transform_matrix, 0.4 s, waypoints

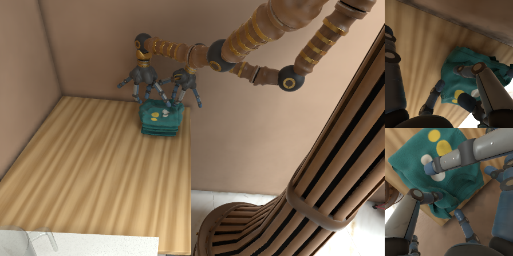R 668 -20 112, 24 24 -94, 73 -68 1, 49, tips 0 -34 179, 146 0 158, 0 34 179, -146 0 158. L 769 102 119, -1 4 -100, 26 -97 -4, 37, tips 0 28 178, 146 0 157, 0 -28 179, -145 0 158. Camera -48 805 827, 44 -64 -63, -76 -64 12
right matrix: 0.637 0.731 0.244 0.668 0.691 -0.682 0.241 -0.020 0.342 0.015 -0.939 0.112; gripper: 0.049; thumb: 0.000 -0.034 0.179; index: 0.146 0.000 0.158; middle: 0.000 0.034 0.179; ring: -0.146 0.000 0.158
left matrix: 0.966 0.258 -0.009 0.769 0.258 -0.965 0.036 0.102 0.000 -0.037 -0.999 0.119; gripper: 0.037; thumb: 0.000 0.028 0.178; index: 0.146 0.000 0.157; middle: 0.000 -0.028 0.179; ring: -0.145 0.000 0.158

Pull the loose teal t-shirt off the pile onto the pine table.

right matrix: 0.642 0.731 0.231 0.668 0.687 -0.683 0.250 -0.017 0.340 -0.002 -0.940 0.096; index: 0.146 0.000 0.157; middle: 0.000 0.034 0.178; ring: -0.145 0.000 0.158
left matrix: 0.963 0.271 -0.011 0.770 0.271 -0.961 0.049 0.103 0.003 -0.050 -0.999 0.113; thumb: 0.000 0.029 0.179; index: 0.147 0.000 0.156; middle: 0.000 -0.029 0.179
